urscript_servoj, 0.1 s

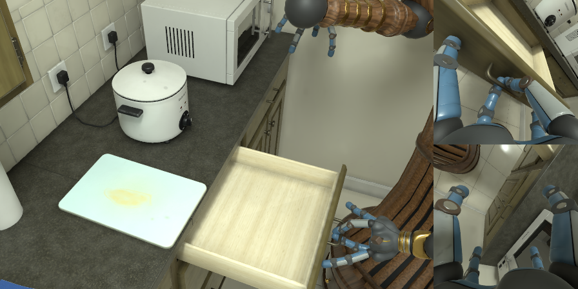R joints -9 105 76 147 80 93 96, 290 -527 1119, 22 -4 -98, 55 -82 15, 195, tips 0 -110 179, 109 0 179, 0 109 179, -109 0 179. L joints 13 -26 -1 129 61 -71 112, 496 88 818, 59 -72 -37, 23 -29 93, 0, tips 0 4 176, 122 -2 174, 11 -3 177, -124 0 174. Torso joints 315. Camera 1132 694 1896, -28 -69 -67, -93 38 -1
servoj([-0.1539, 1.8288, 1.3259, 2.5608, 1.3992, 1.6279, 1.6795]) # right
rq_move(0) # right
set_thumb([0.000, -0.110, 0.179]) # right
set_index([0.109, 0.000, 0.179]) # right
set_middle([0.000, 0.109, 0.179]) # right
set_ring([-0.109, 0.000, 0.179]) # right
servoj([0.2318, -0.4535, -0.0178, 2.2446, 1.0673, -1.2344, 1.9612]) # left
rq_move(255) # left
set_thumb([0.000, 0.004, 0.176]) # left
set_index([0.122, -0.002, 0.174]) # left
set_middle([0.011, -0.003, 0.177]) # left
set_ring([-0.124, 0.000, 0.174]) # left
set_torso([0.315])

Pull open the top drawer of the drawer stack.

servoj([-0.1547, 1.8285, 1.3257, 2.5612, 1.3994, 1.6278, 1.6798]) # right
servoj([0.2275, -0.4365, 0.0106, 2.2426, 1.0881, -1.2926, 1.9552]) # left
set_thumb([0.000, -0.018, 0.159]) # left
set_index([0.118, 0.000, 0.176]) # left
set_middle([0.000, 0.032, 0.147]) # left
set_ring([-0.129, 0.000, 0.171]) # left
